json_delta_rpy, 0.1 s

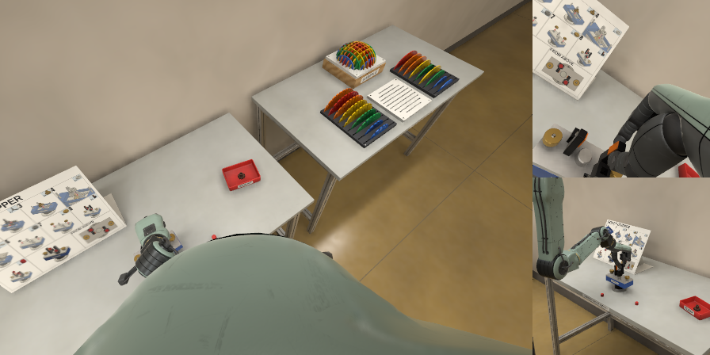R 429 313 158, 14 7 -99, 90 40 16, 1, tips 19 41 148, 22 68 150, 8 54 76, -13 51 67. Base. Camera 98 -10 988, 53 -8 -85, -15 -99 0

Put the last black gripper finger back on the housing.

{"arm": {"position": {"x": -0.5, "y": -0.5, "z": -1.2}, "rotation": {"roll": -0.5, "pitch": 0.1, "yaw": 0.0}, "grip": 0.00}}
